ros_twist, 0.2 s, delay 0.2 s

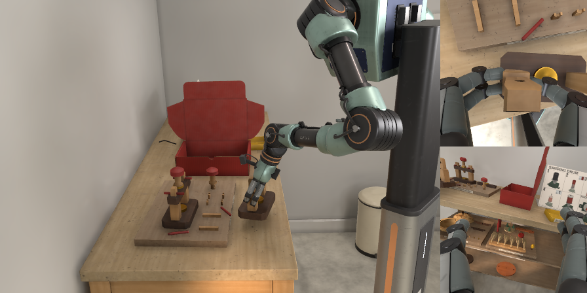R 295 -334 138, 66 75 -7, 74 -63 24, 126, tips 0 -75 146, 12 74 147, -12 74 147. L 244 320 106, 36 14 -92, 43 -90 3, 24, tips 0 22 130, 12 -18 131, -12 -19 131. Base. Camera -543 1222 727, 67 -66 -35, -71 -70 -5

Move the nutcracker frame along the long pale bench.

right_twist: {linear: {x: 0.001, y: 0.002, z: 0.000}, angular: {x: 0.00, y: 0.00, z: 0.00}}
right_gripper: {position: 0.126}
right_thumb: {thumb_x: 0.000, thumb_y: 0.000, thumb_z: 0.000}
right_index: {index_x: 0.000, index_y: 0.000, index_z: 0.000}
right_middle: {middle_x: 0.000, middle_y: 0.000, middle_z: 0.000}
left_twist: {linear: {x: 0.000, y: 0.000, z: 0.000}, angular: {x: 0.00, y: 0.00, z: 0.00}}
left_gripper: {position: 0.009}
left_thumb: {thumb_x: 0.000, thumb_y: 0.000, thumb_z: 0.000}
left_index: {index_x: 0.000, index_y: 0.000, index_z: 0.000}
left_middle: {middle_x: 0.000, middle_y: 0.000, middle_z: 0.000}
cmd_vel: {linear: {x: 0.000, y: 0.000}, angular: {z: 0.00}}
